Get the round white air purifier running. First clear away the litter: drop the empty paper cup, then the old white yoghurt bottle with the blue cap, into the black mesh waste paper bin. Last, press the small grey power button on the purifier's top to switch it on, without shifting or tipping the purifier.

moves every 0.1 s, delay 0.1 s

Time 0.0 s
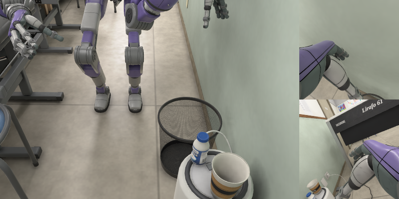C540 R430582404583544466474476406096t515488623i521606624m504606625r487607622e356582505 L555586458526593475430500428096t515512623i521394624m504394625r487393622e489597487

hold
L499502490498503499500e503501501
L499504474496507499500e509503503
L499507460494511498500e517504505
L498509450492513497500e524504507
L497511447491515497500e530505508
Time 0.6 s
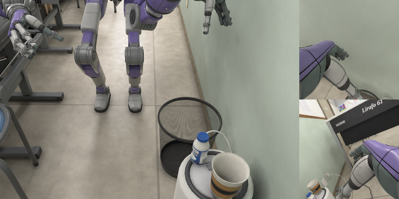C540 R430582404583544466474476406096t515488623i521606624m504606625r487607622e356582505 L555588446525591467423498437096t515512623i521394624m504394625r487393622e493598488

L497512444491516497500e533503506
L498513445491516497500e522501501
L498513444491516497500e511499496
L498512444491516498500e506498493
L498511443490516497500
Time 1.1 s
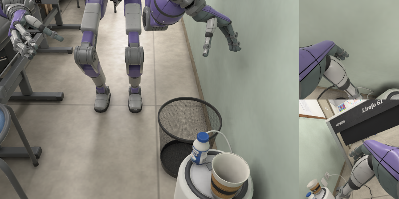C540 R430582404583544466474476406096t515488623i521606624m504606625r487607622e356583505 L553594416518584448408495461096t515512623i521394624m504394625r487393622e504599490

L498510444490515497500
L498510444490515497500
L499509444490516497500
L499509444491516497500
L499509445491515497500
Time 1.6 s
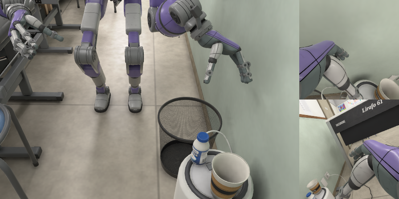C540 R430582404583544466474476406096t515488623i521606624m504606625r487607622e356582505 L552599387505573432401496488096t515512623i521394624m504394625r487393622e509597484

L499509446491515497500
L499507453492512498500
L499506459494508499500
L498507465496505499500
L499507473
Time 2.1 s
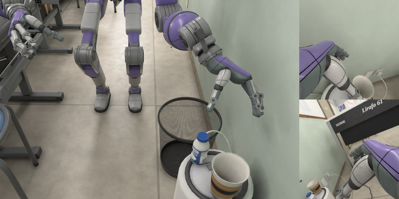C540 R430582404583544466474476406096t515488623i521606624m504606625r487607622e356582505 L551603361493565424400499509096t515512623i521394624m504394625r487393622e516592473

L499505483
L499502493
hold
hold
R500501500 L500501500
R500507500e505510502 L500508500501500500500e502507500
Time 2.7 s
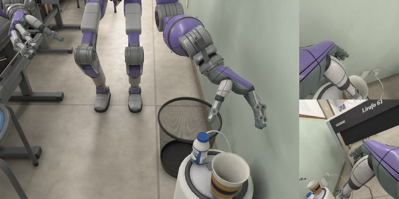C540 R430582404583544466474476406096t515488623i521606624m504606625r487607622e356582505 L551605356492564423400500510096t515512623i521394624m504394625r487393622e516588468

R500516500e509523503 L500517500e505518500
R500525499501500500500e511532503 L500526500e507527500
R500527499e510533503 L500527500e506529500
R499500500500500500500 L498498500e500499500
R498502499500500500500 Le497500499
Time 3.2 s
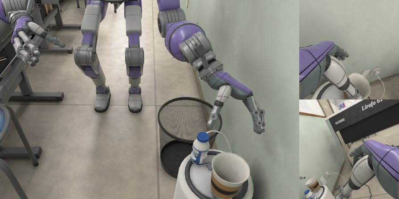C540 R430587404583545466474476406096t515488623i521606624m504606625r487607622e358589506 L551609356492563423400500510096t515512623i521394624m504394625r487393622e518594468

hold
hold
hold
hold
Re496497498
Re492494497
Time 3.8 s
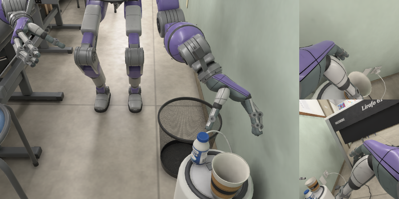C540 R430588404583545466474476406096t515488623i521606624m504606625r487607622e358589506 L551611356492565424400500510096t515512623i521394624m504394625r487393622e517594468

Re491492496
hold
hold
hold
hold
R493491494497499505500
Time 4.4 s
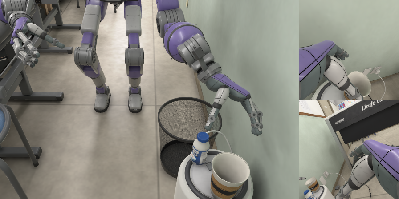C540 R429588404583545466474476406096t515488623i521606624m504606625r487607622e356587505 L551611356492565424400500510096t515512623i521394624m504394625r487393622e517594468

R486480487493499510500
R482471483490498513500
R482467482489498514500
R483465483489498515500
R485464484489498515500
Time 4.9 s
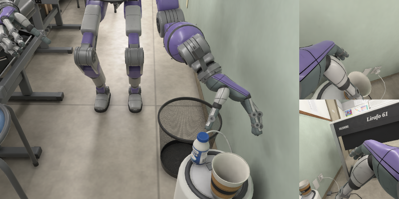C540 R423577398575554462482461410096t515488623i521606624m504606625r487607622e348578498 L551611356492565424400500510096t515512623i521394624m504394625r487393622e517594468

R489467487490498513500
R492473490492499511500
R496485495496499506500
hold
hold
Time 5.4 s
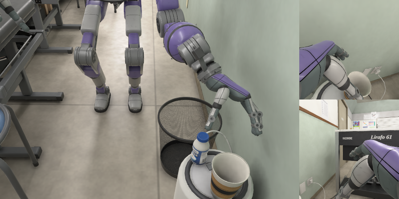C540 R417563391564562455494445416096t515488623i521606624m504606625r487607622e341567489 L551611356492565424400500510096t515512623i521394624m504394625r487393622e517594468

hold
hold
R500501500 L500501500
R500507499e504513500 L501508500e503506500
R500516499e507528500 L500517500501500500500e505517500
R500523499e508538499 L500524500e506525500
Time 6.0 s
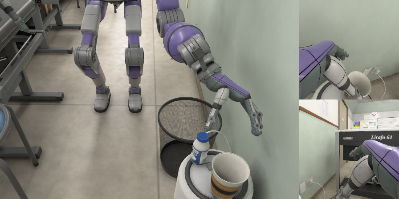C540 R417564391564562455494445417096t515488623i521606624m504606625r487607622e342568489 L551612356492564424400500510096t515512623i521394624m504394625r487393622e518595468

R500521500e508537499 L500521499e506527499
R500516501e507533499 L500515500e506523500
Re507523499 L500506500e506513500
L500500500499500500500
hold
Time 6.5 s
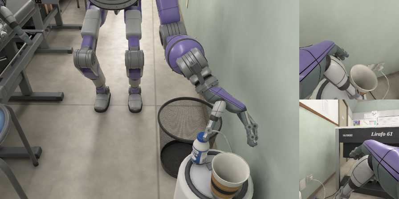C540 R417573391565562455494445416096t515488623i521606624m504606625r487607622e346586489 L551621356493565425400500510096t515512623i521394624m504394625r487393622e521606468

L500501500
R500501500
hold
R500500500499500502500 L499505495
R500500500499499505500 L499511487
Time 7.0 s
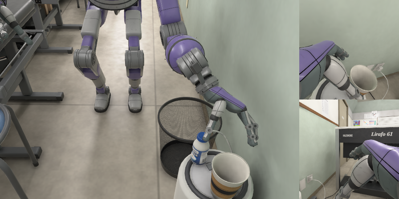C540 R417573391565562455494445416096t515488623i521606624m504606625r487607622e346586489 L551621356492565424400500510096t515512623i521394624m504394625r487393622e521606468

R500500500500498507500 L498516481
R501499500500498507500 L498518479
R501499500499498507500 L498517481
R501500500499498507500 L498516482
R500500500500498506500 L498513485
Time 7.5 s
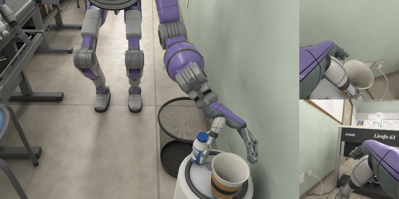C540 R417573391558568456503444417096t515488623i521606624m504606625r487607622e344582487 L550629347492565424400500510096t515512623i521394624m504394625r487393622e519602460

R500499500500498506500 L499510488
R500499500500498505500 L500506493
hold
hold
hold
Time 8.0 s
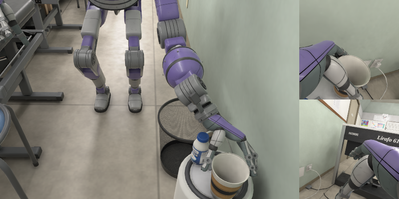C540 R417573391553573457510444418096t515488623i521606624m504606625r487607622e342578485 L550633341492565424400500510096t515512623i521394624m504394625r487393622e518598455

hold
hold
hold
hold
Lt500497501i500503501m500503500r500503500
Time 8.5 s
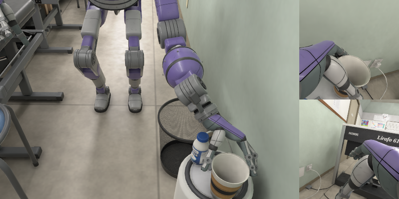C540 R417573391554573457510444418096t515488623i521606624m504606625r487607622e342578485 L550633341492565424400500510096t515512623i521394624m504394625r487393622e518598455

Lt500496501i500505501m500505500r500505500
Lt500495501m500505500r500505500
Lt500496501i500506500m500505500r500505500
Lt500494500i500505500m500505500r500505500
Li500505500m500505500r500505500
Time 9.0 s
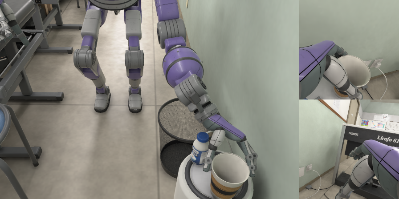C540 R417573391554573457510444418096t515488623i521606624m504606625r487607622e342578485 L550633342492565424400500510091t515507624i521401625m504400625r488400622e518598455

Lt500501500i500500501m500505500r500505500
Lt500503500i500499500m500505500r500505500
Lm500505500r500505500
Li500499500m500505500r500505500
Lt500498500i500501500m500501500r500503500
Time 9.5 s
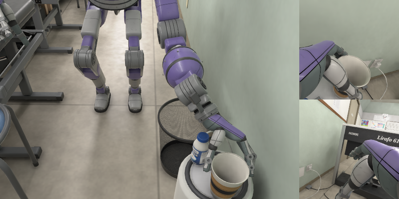C540 R417573391554573457510444418096t515488623i521606624m504606625r487607622e342578485 L550633342492565424400500510088t515507624i521402625m504407625r488407622e518598455

Lt500493501i500503500
L500498500i500504500m500501500
L499490500t500494501i500503500r500501500
L500483500i500503501m500503500r500502500
L500479500t500496501m500503500
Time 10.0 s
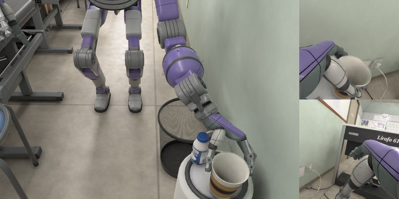C540 R417573391554573457510444418096t515488623i521606624m504606625r487607622e342578485 L549631341492565424400500510081t515502625i521405625m504408625r488410622e518598455

L500481500
L500489500i500503500
L500496500
Lt500496500
hold
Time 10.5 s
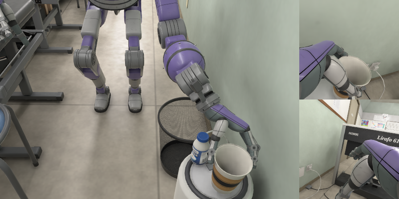C540 R417573391554573457510444418096t515488623i521606624m504606625r487607622e342578485 L550625342492565424400500510079t515502625i521406626m504409625r488411622e518598455

L502499503
L509495516
L516493531t500496500i500502500m500503500r500501500
L518496543500499500500
L516501550500498500500
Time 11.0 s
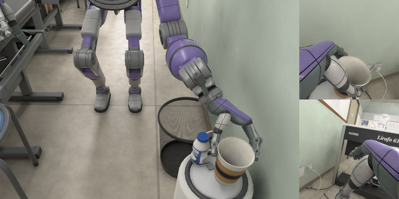C540 R417573392554573457510444418096t515488623i521606624m504606625r487607622e342578485 L554623350493565424400500509077t515501625i521407626m504409625r488412622e522604465

L510504554501497500500t500495501i500503501m500504500r500502500
L505504555501497500500
L499505555501497500500
L495506554501497500500
L489510553501497500500
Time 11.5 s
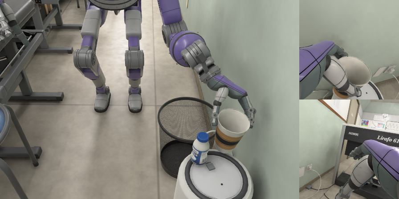C540 R417573391554573457510444418096t515488623i521606624m504606625r487607622e342578485 L557624376496566425400500505076t515500625i521408626m504411626r488414622e524612486

L486513553501496500500e495506551
L484517551501496500500e497502551
L484522549502497500500e495499550
R500500500 L483528547502497500500e497495548
L484531543501497500500e497492544
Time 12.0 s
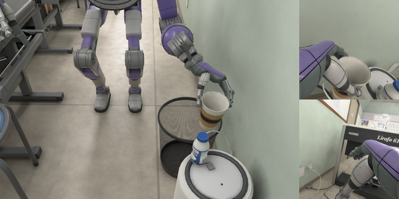C540 R417573391554573457510444418096t515488623i521606624m504606625r487607622e342578485 L550631403501567426400500499075t515500625i521408626m504411626r488414622e521615512

L486536541501497500500e500490539
L487539538501497500500e499491533
L490541534501496500500e503491524
L492542529501497501500e499494518
L495539522e495497511
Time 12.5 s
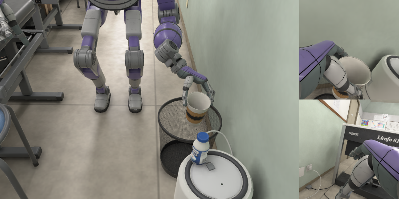C540 R417573391554573457510444418096t515488623i521606624m504606625r487607622e342578485 L543650424505568427400500493075t515500625i521408626m504411626r488414622e520610531

L496535516501499500500e498499505
L498529510e500500499
L499523505500500500500
L500513502
hold
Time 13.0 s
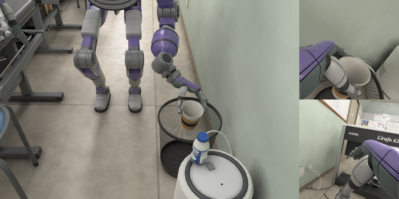C540 R417573391554573457510444418096t515488623i521606624m504606625r487607622e342578485 L541668432506569428400500491075t515500625i521408626m504411626r488414622e519610534

L500500500
hold
Lt500497500i500501500m500502500
L500498500t500499500m500501500
L500497500t500501500i500499500m500499500r500499500
L501497500t500502500i500498500m500498500r500498500
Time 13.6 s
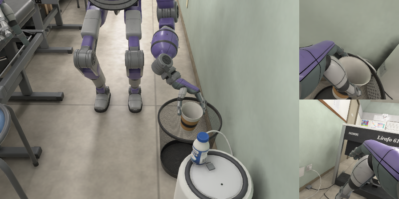C540 R417573391554573457510444418096t515488623i521606624m504606625r487607622e342578485 L541668432506569428400500491075t515500625i521408626m504411626r488414622e519610534

L501497500t500502500i500497500m500497500r500497500
L500497500t500502500i500497500m500497500r500497500
L500497500t500506500i500493500m500492500r500492500
L500497500t500508499i500491499m500487500r500488500
L500497500t500507499r500489500
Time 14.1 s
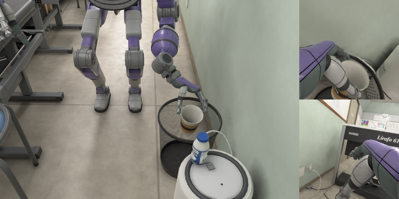C540 R417573391554573457510444418096t515488623i521606624m504606625r487607622e342578485 L541666432506569428400500491092t515507624i521399626m504402626r488405622e519609534

L500497500t500503499r500491500
L500494499r500494500
L500482495
L500470488499501500500
L499464476498504500500
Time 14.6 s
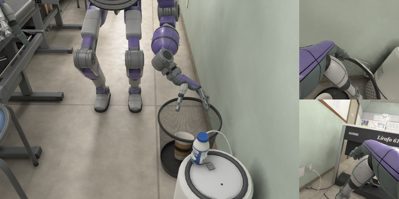C540 R417573391554573457510444418096t515488623i521606624m504606625r487607622e342578485 L541659430506569428400500492096t515510623i521398625m504395626r488395622e521609534

L499465465497506500500
L498470458497506500500
L498474454497506500500
L498477450496507500500
L499479451496507500500
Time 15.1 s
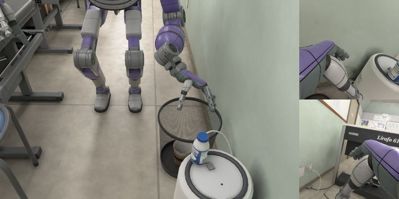C540 R417573391554573457510444418096t515488623i521606624m504606625r487607622e342578485 L540645410499565424400499501096t515510623i521398625m504395626r488395622e526611523

L498477456497506500500
L498475460497506500500
L499479466498505500500
L499484469498504500500
L499491475
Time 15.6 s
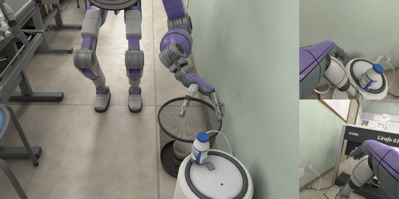C540 R417573391554573457510444418096t515488623i521606624m504606625r487607622e342578485 L539633387490561421401500512096t515510623i521398625m504395626r488395622e531612502

L498495480
L499498489
hold
hold
L500501499t500498501
L498506492t500490501i500504500m500505500r500506500
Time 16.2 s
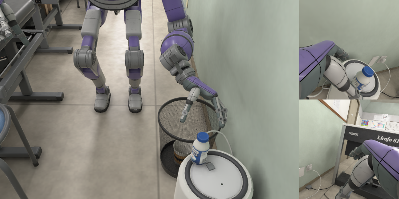C540 R417573391554573457510444418096t515488623i521606624m504606625r487607622e342578485 L539631382490561421401500513096t515510623i521398625m504395626r488395622e531612497

L497512484t500485501i500510500m500511500r500511500
L497515479m500511500r500511500
L497516479t500490500i500505499m500511500r500511500
L496516480t500496500i500506499m500510500r500504500
L497514482t500497500i500503500m500505500r500504500
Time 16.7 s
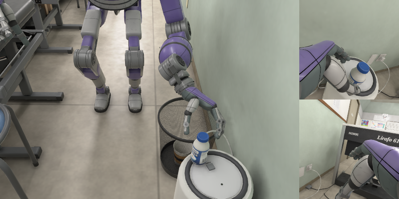C540 R417573391554573457510444418096t515488623i521606624m504606625r487607622e342578485 L538637374490561421401500513072t515495625i521408626m504407626r488407622e527612490

L498511485i500503500m500504500r500504500
L499508489i500499500m500500499
L499505494t500493500i500504500m500502500r500503500
Lt500499500i500501500m500501500
Lt500496500i500502500m500502500
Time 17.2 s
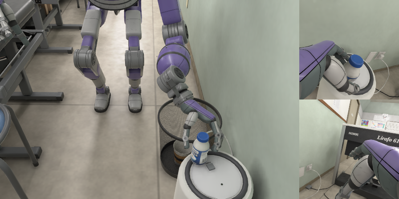C540 R417573391554573457510444418096t515488623i521606624m504606625r487607622e342578485 L537643367490561421401500513061t515490625i521413626m504414625r488413622e524611483

Lt500503500i500501500m500501500
Lt500499500m500503500r500503500
Lt500496500i500504500m500505500r500505500
Lt500496500m500505500
Lt500496500i500504500m500505500r500505500
Lt500496500i500504500m500505500r500505500
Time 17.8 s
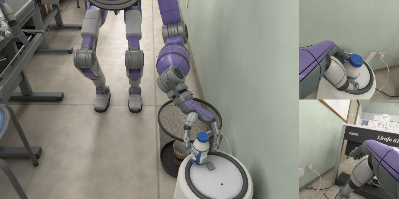C540 R417573391554573457510444418096t515488623i521606624m504606625r487607622e342578485 L537642367490561421401500513053t515486625i521417626m504420625r488418622e524611483

Li500504500m500505500r500505500
Lt500496500i500505500m500505500r500505500
Lt500496500i500505500m500505500r500505500
Lt500496500i500506500m500505500r500505500
Lt500495500i500506500m500505500r500505500
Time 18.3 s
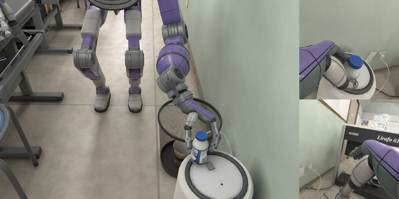C540 R417573391554573457510444418096t515488623i521606624m504606625r487607622e342578485 L537642367490561421401500513041t515482625i521424626m504427625r488426622e524611483

Lt500500499i500506500m500500499r500505500
Li500506500r500505500
Lt500497499i500502499m500502499r500505500
Lt500490499i500502499m500503500
L500498500t501488499i500502499m500504500
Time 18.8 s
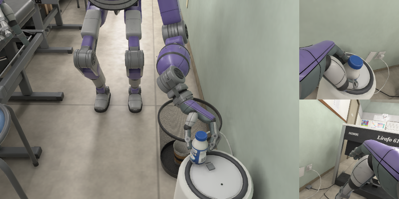C540 R417573391554573457510444418096t515488623i521606624m504606625r487607622e342578485 L537643367490561421401500513038t515482624i521429626m504428625r488433622e524611483

L500491500t500490499m500503500r500502499
L500483500t500492499i500504499
L500479500i500505499m500504499
L500481500r500501500
L501488499
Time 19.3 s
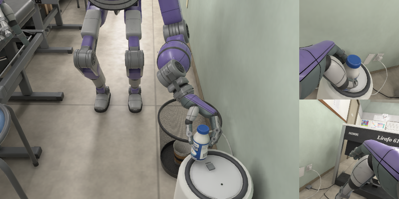C540 R417573391554573457510444418096t515488623i521606624m504606625r487607622e342578485 L537636367490561421401500513036t516480624i521429625m504428626r488434621e525611483

hold
L500499500
hold
L500500503
L503498516
L507497531
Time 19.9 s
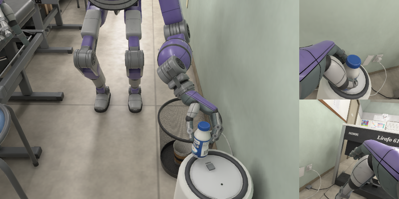C540 R417573391554573457510444418096t515488623i521606624m504606625r487607622e342578485 L537633368490561421401500513036t516480624i521429625m504428626r488434622e527611485

L509503543501500500500
L509511549502499500500
L508517551503499500500
L508519550503499500500
L509522549503499499500
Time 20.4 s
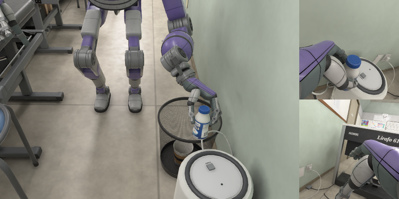C540 R417573391554573457510444418096t515488623i521606624m504606625r487607622e342578485 L541637389491563423401500512036t516480624i521429625m504428626r488434622e531612504

L510524547503499499500
L511528545503499500500
L512531544503499500500
L512533539
L511534534502499500500
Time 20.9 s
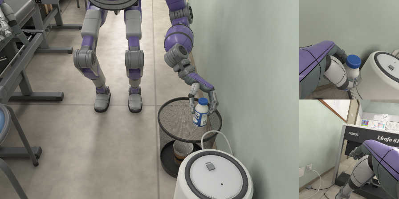C540 R417573391554573457510444418096t515488623i521606624m504606625r487607622e342578485 L546650414492567426401500510036t516480624i521429625m504428626r488434622e533608526

L509535528502499500500
L507532521502499499500
L504528513
L502522507501500500500
L500513503
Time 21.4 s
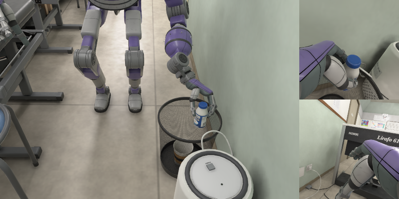C540 R417573391554573457510444418096t515488623i521606624m504606625r487607622e342578485 L550667427494569428400500509036t516480624i521429625m504428626r488434622e529607533

hold
hold
L500500499t499492499i500504500m500505499
hold
L500500500t499494499i500503500m500503499
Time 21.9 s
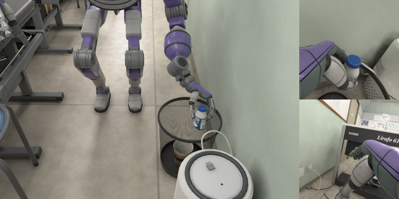C540 R417573391554573457510444418096t515488623i521606624m504606625r487607622e342578485 L550671428493569428400500509036t515480625i521429626m504428626r488435622e528607533

L500499500t500498500i500501500m500501500
L501497500t501500500i500499500m500499500r500499500
L501496500t500501500i500498500m500498500r500498500
L500497500t500501500i500498500m500497500r500497500
L500497500t500502500i500497500m500497500r500497500
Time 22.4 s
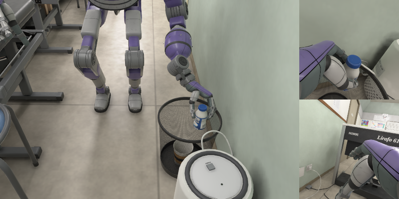C540 R417573391554573457510444418096t515488623i521606624m504606625r487607622e342578485 L550669428493569428400500509040t516482625i521427626m504426626r488433622e529607533

L500495499t500505500i500494500m500494500r500493500
L500485495t500510500i500489500m500490500r500483500
L499474489m500490500r500485500
L498469476500503497500m500494499r500488500
L497469463500507493500
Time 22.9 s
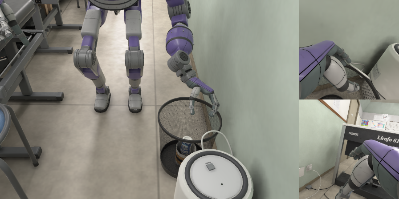C540 R417573391554573457510444418096t515488623i521606624m504606625r487607622e342578485 L550662425493569428400500509060t515491625i521416626m504415626r488417622e532606533

L496474454500510489500r500498500e512505467
L496480452500511488500e509506463
L496484450500511488500i500499500
L496486449501511488500
L495487448501511488500
